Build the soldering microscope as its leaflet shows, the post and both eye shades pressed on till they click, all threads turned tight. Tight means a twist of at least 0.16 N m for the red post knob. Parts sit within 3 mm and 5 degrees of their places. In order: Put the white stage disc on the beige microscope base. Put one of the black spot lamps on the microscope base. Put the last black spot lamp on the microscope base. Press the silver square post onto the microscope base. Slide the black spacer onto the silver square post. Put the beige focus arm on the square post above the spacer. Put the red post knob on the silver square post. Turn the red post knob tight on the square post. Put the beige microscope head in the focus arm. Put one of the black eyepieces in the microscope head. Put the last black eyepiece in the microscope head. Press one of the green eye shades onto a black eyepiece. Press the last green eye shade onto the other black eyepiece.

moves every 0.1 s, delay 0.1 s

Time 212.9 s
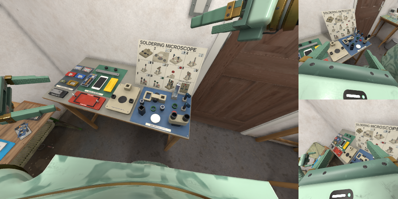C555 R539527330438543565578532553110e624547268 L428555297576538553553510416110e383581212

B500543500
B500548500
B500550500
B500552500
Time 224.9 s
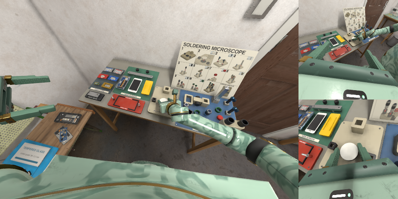C555 R524630337481562576597500524056e597592260 L428555297576538552553510416110e384581212

hold
R500502500
R500504500
R500505500
R500505500
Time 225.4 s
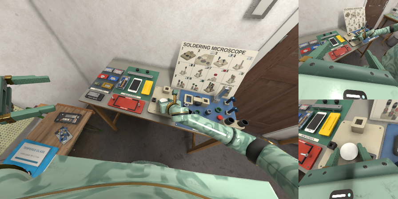C555 R524631337481562576597500524056e597592260 L428555297576538552553510416110e384581212

R500505500
R500504500
R500502499
R500502499500500500500
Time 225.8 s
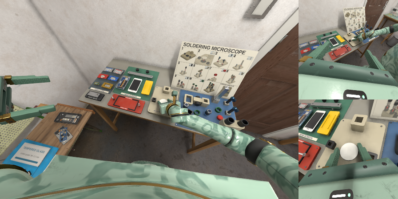C555 R524633337481562576597500524056e597592259 L428555297576538552553510416110e384581212

hold
R500500500
hold
hold
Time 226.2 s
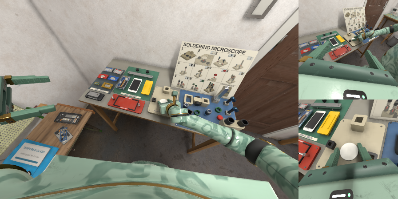C555 R524633337481562576597500524056e597593259 L428555297576538552553510416110e384581212

hold
hold
hold
R499500499500500500512
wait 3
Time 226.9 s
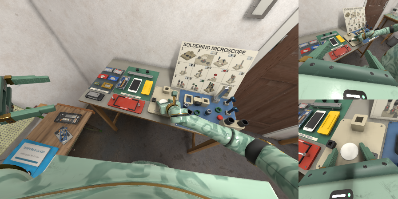C555 R524633337481562576597500524068e597593259 L428555297576538552553510416110e384581212

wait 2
R502491493
R505481486500501499495
R516475484498507499500
R529474486495513500500
